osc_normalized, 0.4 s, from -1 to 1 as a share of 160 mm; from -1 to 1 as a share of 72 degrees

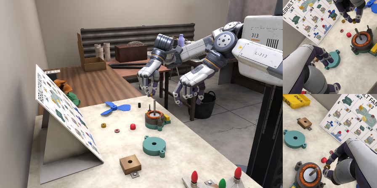R 599 -121 146, 0 14 -99, 97 26 4, 1, tips 15 35 124, 16 59 125, 7 44 67, -10 42 60, -22 40 54. L 528 46 162, 0 0 -100, -94 34 0, 50, tips 15 -14 124, 24 -80 125, 6 -80 125, -10 -40 66, -21 -40 59. Base. Camera 942 578 462, -36 -85 -38, -92 40 -2

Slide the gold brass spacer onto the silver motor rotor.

[-0.035, 0.030, -0.016, 0.005, -0.002, -0.002, 1.00, -0.001, -0.011, 0.005, -0.006, 0.011, 0.000, 0.001, 0.002, 0.003, -0.003, 0.004, 0.004, -0.001, 0.006, -0.007, 0.000, 0.000, 0.000, 0.000, 0.000, 0.000, -0.04, 0.000, 0.000, 0.000, 0.000, 0.000, 0.000, 0.000, 0.000, 0.000, 0.000, 0.000, 0.000, 0.000, 0.000, 0.000, 0.000, 0.000, 0.000]
